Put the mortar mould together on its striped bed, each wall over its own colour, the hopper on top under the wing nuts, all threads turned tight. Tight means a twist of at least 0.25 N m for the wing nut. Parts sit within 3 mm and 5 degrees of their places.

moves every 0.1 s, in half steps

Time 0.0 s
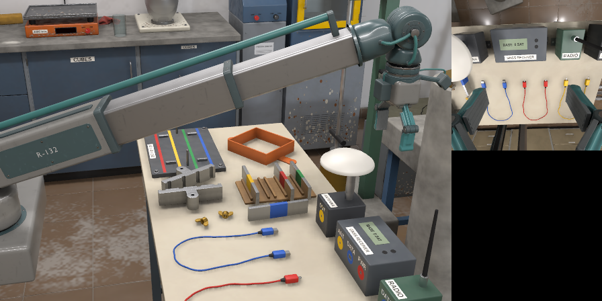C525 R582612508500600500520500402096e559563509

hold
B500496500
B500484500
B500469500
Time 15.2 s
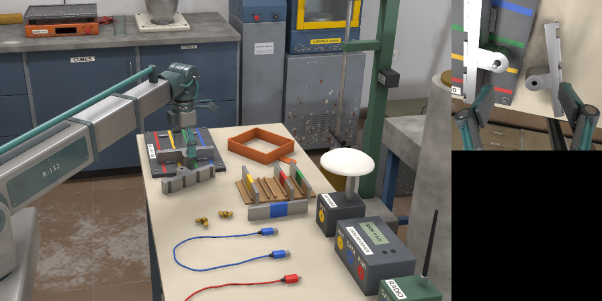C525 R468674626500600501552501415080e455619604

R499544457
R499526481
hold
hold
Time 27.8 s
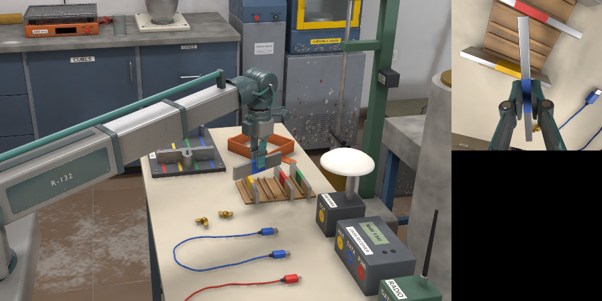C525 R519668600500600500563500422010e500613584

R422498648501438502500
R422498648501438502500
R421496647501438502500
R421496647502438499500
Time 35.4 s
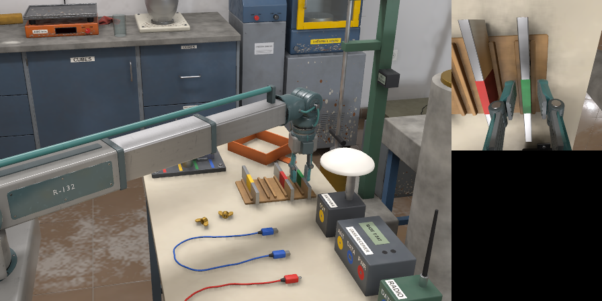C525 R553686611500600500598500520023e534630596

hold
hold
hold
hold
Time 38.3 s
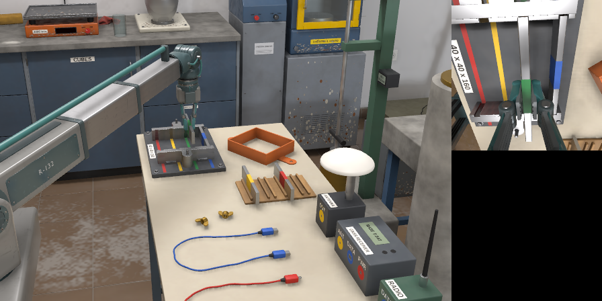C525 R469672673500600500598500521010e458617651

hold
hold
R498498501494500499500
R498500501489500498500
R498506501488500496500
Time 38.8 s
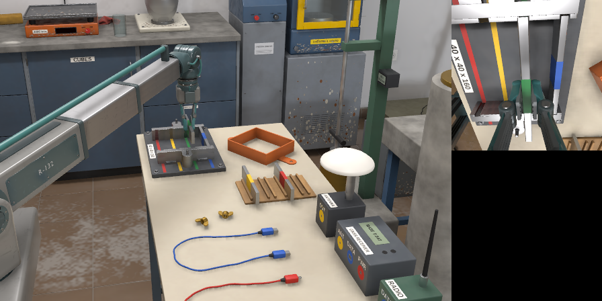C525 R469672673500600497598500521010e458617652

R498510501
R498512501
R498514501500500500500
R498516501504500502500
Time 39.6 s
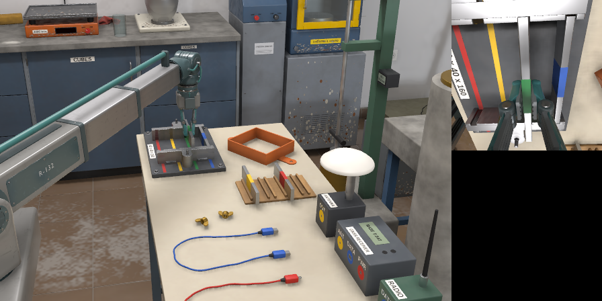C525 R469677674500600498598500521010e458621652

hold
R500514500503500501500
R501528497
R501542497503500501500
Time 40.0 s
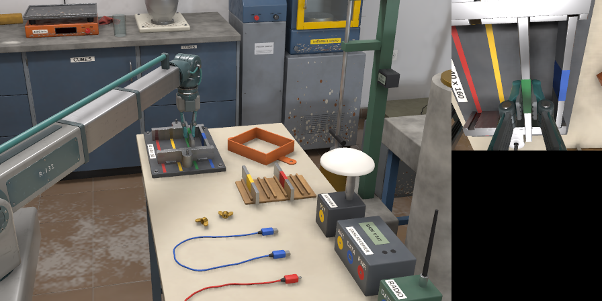C525 R469680673500600499598500521010e458623651

R501542497503500501514
R500530500
R500516500
hold
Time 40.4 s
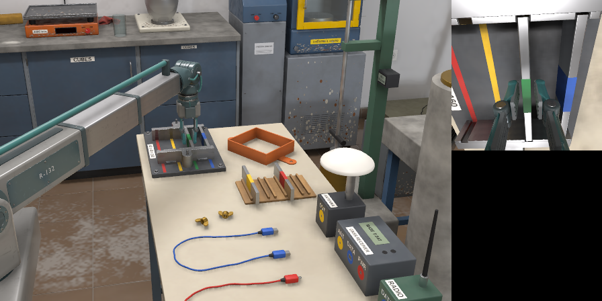C525 R469684673500600500598500521024e458628651

hold
hold
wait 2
R501468497
R506440488500500500510
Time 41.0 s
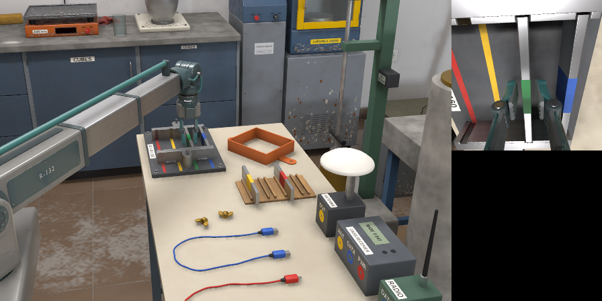C525 R469684673500600500598500521024e458628650

R529426458
R555438418
R580464387
R590482370
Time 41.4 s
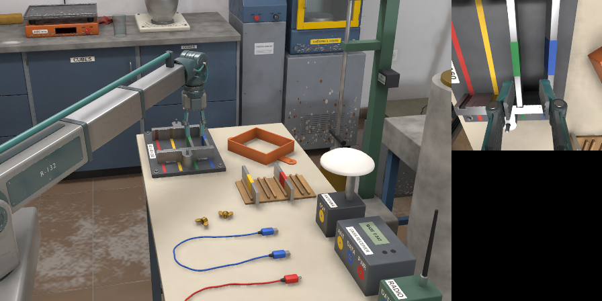C525 R475674663500600500598500521034e464618641

R594494362
R596500361
R598500360
R598500360
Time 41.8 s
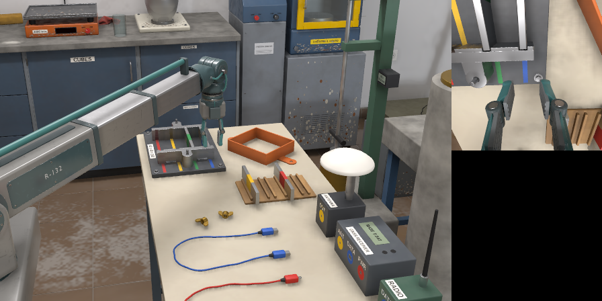C525 R490673641499600501598500521034e477618620

R598500360
R598500360
R597500363
R592502369
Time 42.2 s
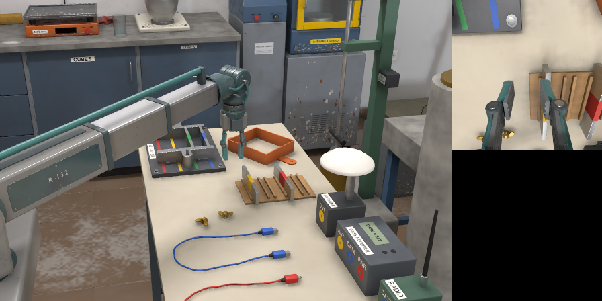C525 R506673619499600501598500521034e490618600

R574514396
R549526427
R527526462
hold
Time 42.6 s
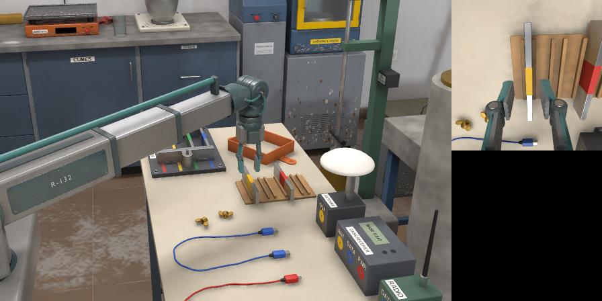C525 R515676604499600501598500521034e498621587

hold
hold
hold
R500520500499502498500
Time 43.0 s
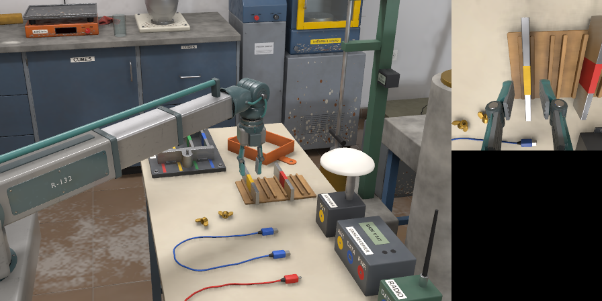C525 R516677604500600500598500521034e498621587

R500540500499504498500
R500554500
R501554502
R500538500
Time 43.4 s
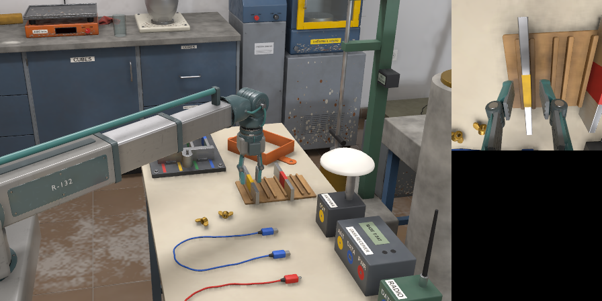C525 R516685604500600500598500519034e498627587

R500522500
hold
R500502500500500500466
hold
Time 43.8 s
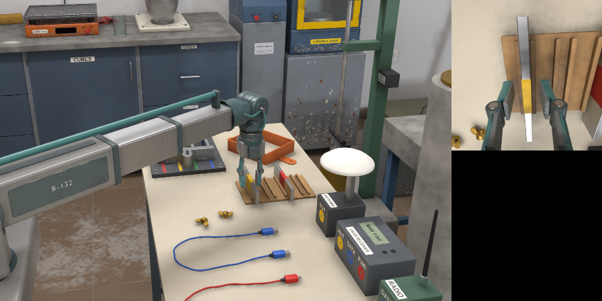C525 R516687604500600500598500519034e498630587

hold
hold
hold
hold
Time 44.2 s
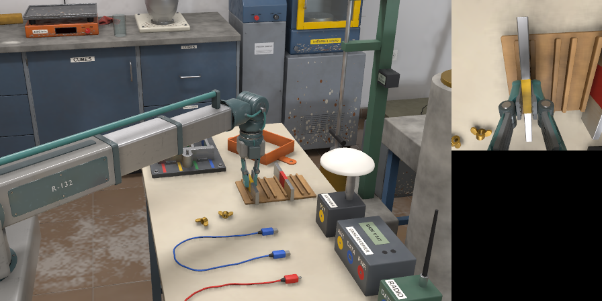C525 R516687604500600500598500519010e498630587

hold
hold
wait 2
R500470500
R498436504
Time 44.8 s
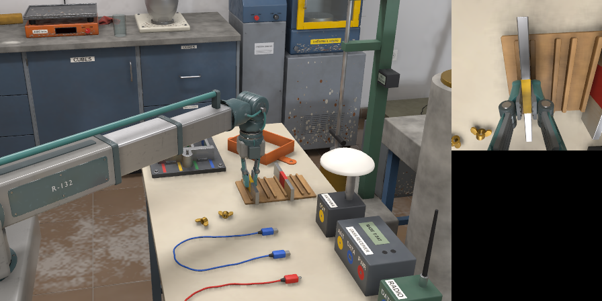C525 R516686604500600500598500519010e498629587

R482398520
R462378541
R432400571
R411434596
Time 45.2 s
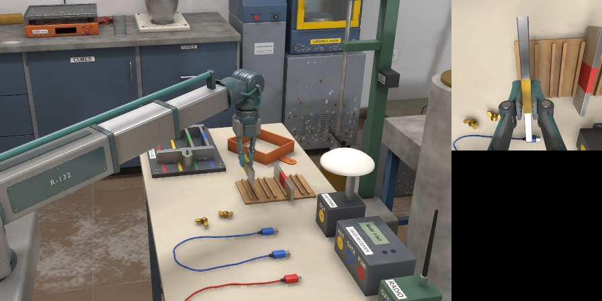C525 R512670609501600500598500519010e494615592

R396470613
R389490620501498502500
R388498623
R387500622
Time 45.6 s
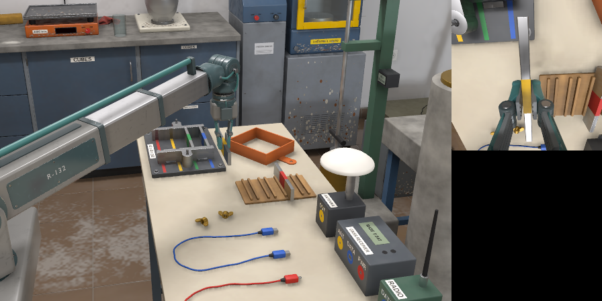C525 R495667628500600500598500519010e480612608

R387500622
R385502623
R385502623
R387502624
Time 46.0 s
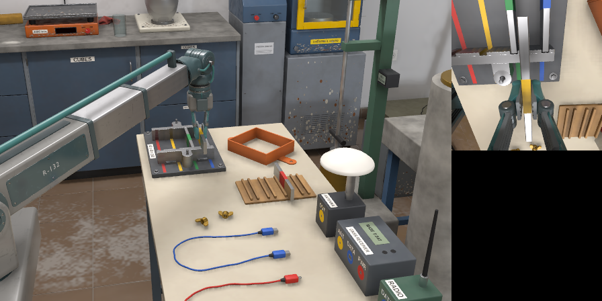C525 R477668648500600500598500520010e465613626

R389500620500498500500
R394502614
R416514590
R441526563
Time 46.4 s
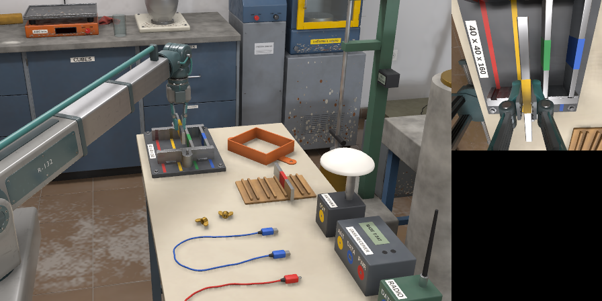C525 R460669666500600500598500520010e450614644

R469524533
hold
hold
hold
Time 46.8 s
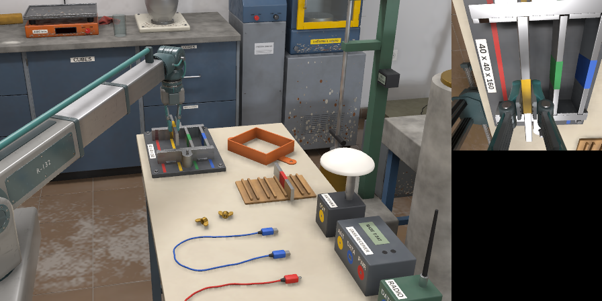C525 R457672671500600500598500520010e447617648

hold
R498500501494500499500
R498502501489500498500
R499506503486500497500
R501510502
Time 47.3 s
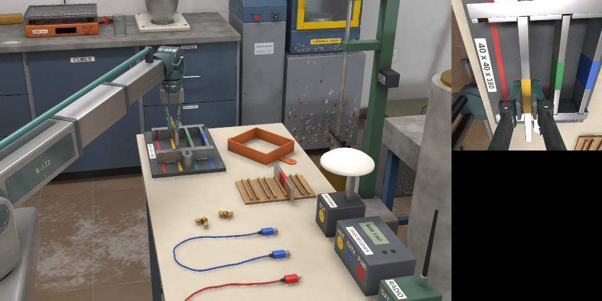C525 R456673671501600494598500521010e447617650

R501512502
R498514501500500500500
R498516501506500501500
R499516498509500503500
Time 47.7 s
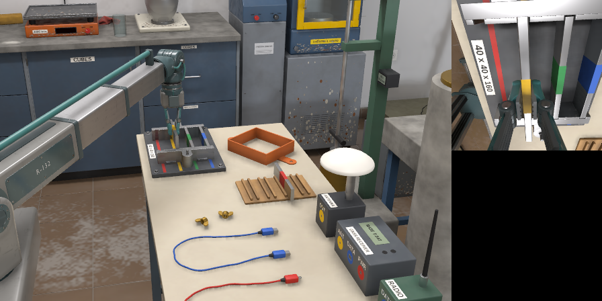C525 R456676671501600495598500520010e447620652

R501510497509500503500
hold
hold
hold
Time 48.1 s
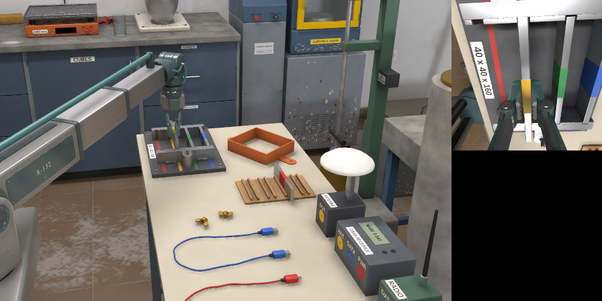C525 R456677671500600498598501520010e447621649

R499512498503500501500
R499528498504500499500
R499542498
R499544498503500501514
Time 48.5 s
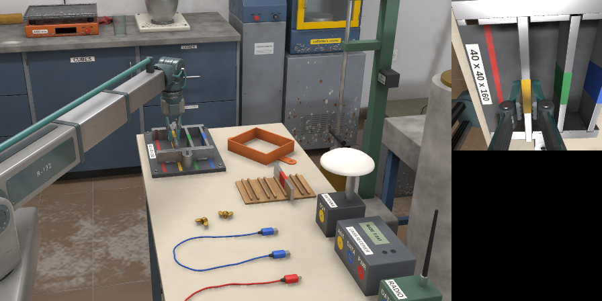C525 R456682671500600500598500520010e447625648

R499532498
hold
hold
hold
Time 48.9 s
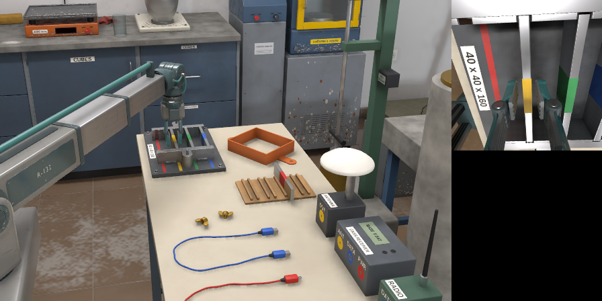C525 R456685671500600500598500520024e447628647

hold
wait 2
R502470499
R508444494500500500510
R538430474
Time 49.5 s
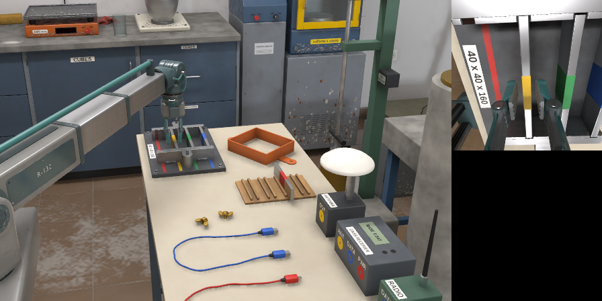C525 R457682671500600500598500520024e447625647

R571438448
R604460426
R622478413
R628492407
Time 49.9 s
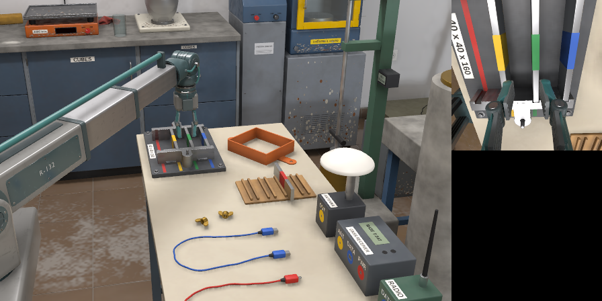C525 R470673661499600501598500520034e459618638

R631498405499502498500
R631500405
R631500405
R631500405
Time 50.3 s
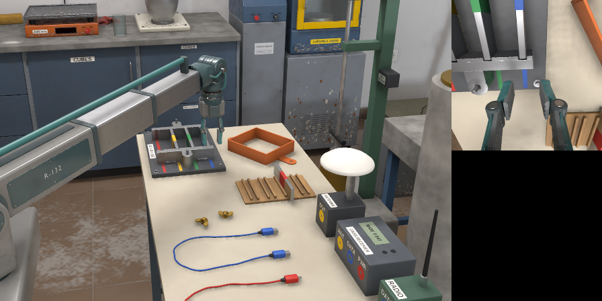C525 R491673645500600500598500520034e477618625

R632500406
R632500406500502500500
R632500406
R631500405
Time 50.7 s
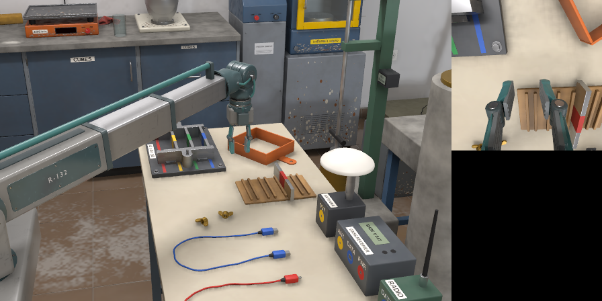C525 R512673630499600500598500519034e496618611

R631500405
R628500407
R621502412499502498500
R596514431
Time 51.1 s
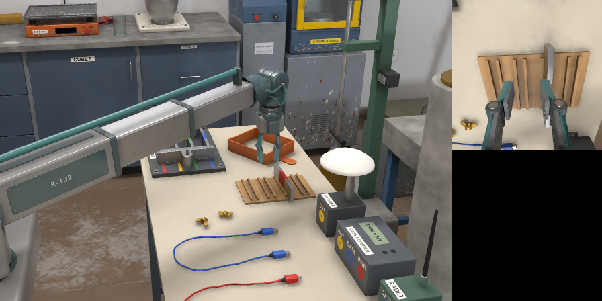C525 R532673615499600500598501519034e514618598

R566526452
R536526475
hold
hold
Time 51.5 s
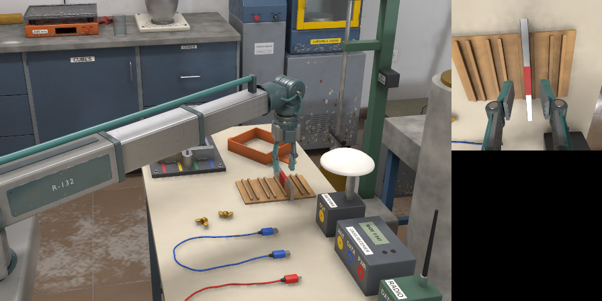C525 R540677609500600500598500518034e521621593

hold
hold
R500520500
R500540500
R500556500
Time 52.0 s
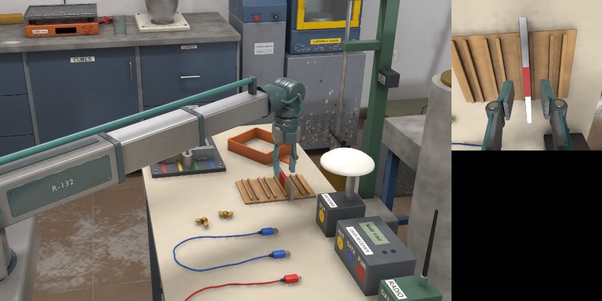C525 R541679609500600500598500518034e521623593

R500554500
R500538500
R500520500
hold
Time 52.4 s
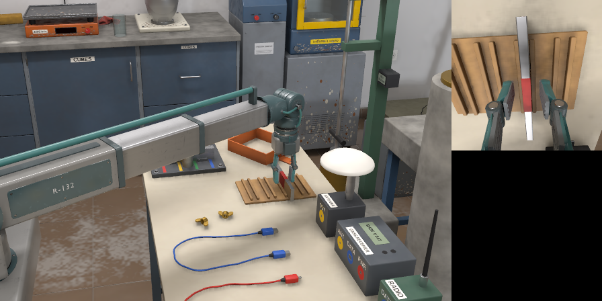C525 R541686609500600500598500518034e521629593

R500502500500500500466
hold
hold
hold
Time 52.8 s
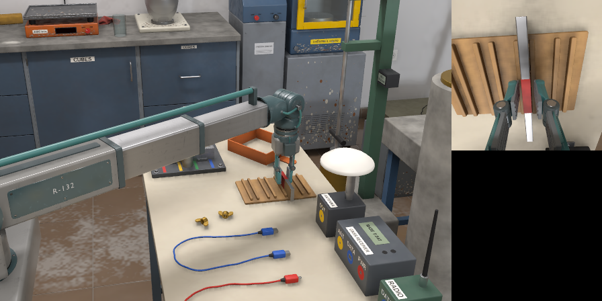C525 R541686609500600500598500518013e521630593

hold
hold
hold
hold
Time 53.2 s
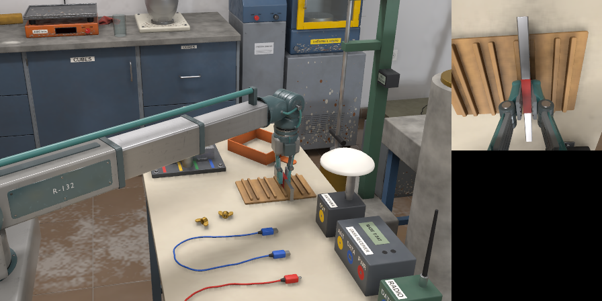C525 R541686609500600500598500518010e521630593

R498470501
R495438503
R479400512
R455380526
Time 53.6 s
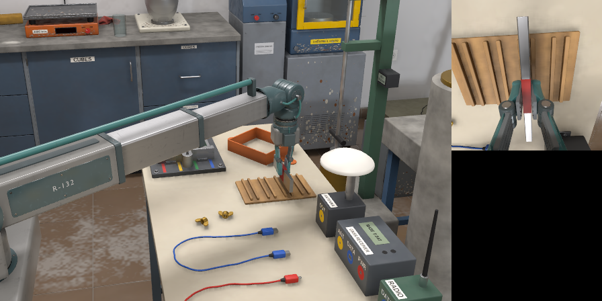C525 R539677610500600500598500518010e521623593

R421400547
R392432565500498500500
R371466577
R361486581
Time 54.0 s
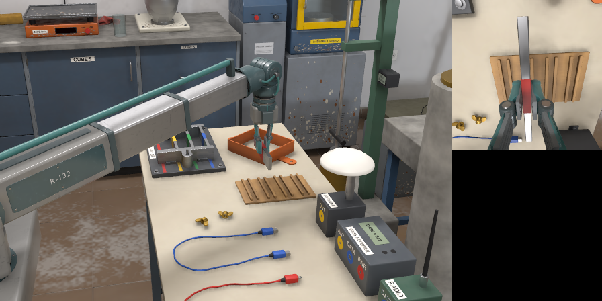C525 R523667620500600500598500519010e508612601

R360496582
R360500582
R358500583
R358500583
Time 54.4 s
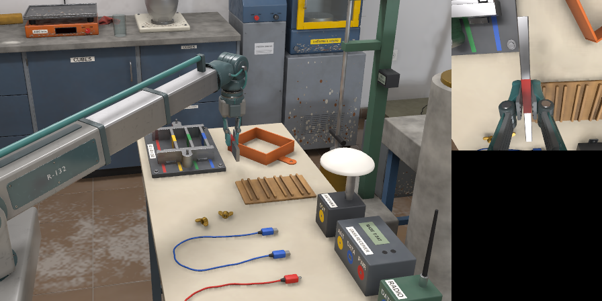C525 R500667634500600500598500519010e488612612

R358500583500498500500
R360500582
R361500584
R361500584501498502500
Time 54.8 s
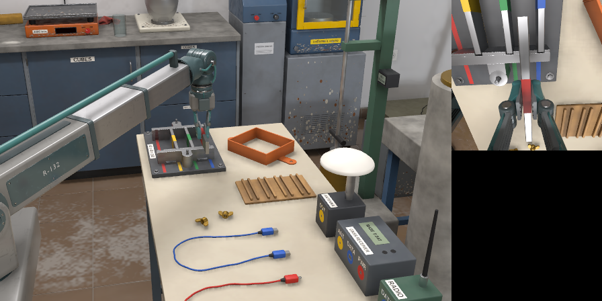C525 R478668647501600500598500520010e468613624

R359500585
R358500583
R360500582
R368502576
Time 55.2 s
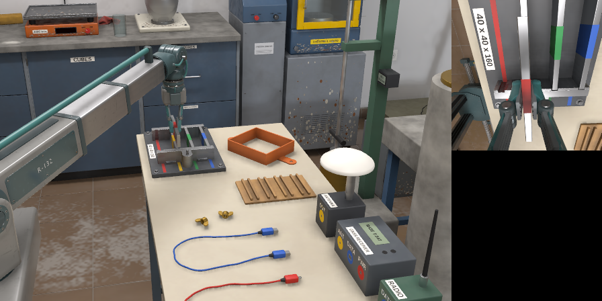C525 R456668661500600500598500520010e449613637

R397514562
R429524542
R463524521
R484512509
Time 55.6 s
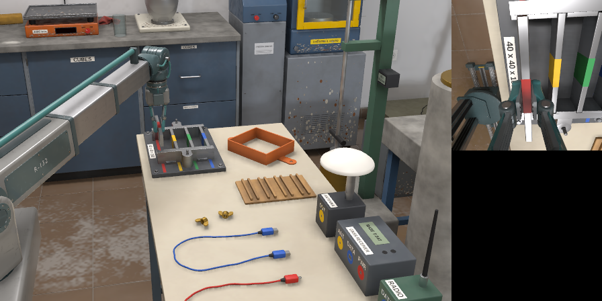C525 R445672668500600500598500520010e437616644

hold
hold
hold
R500498500493498497500
R499500503488500496500
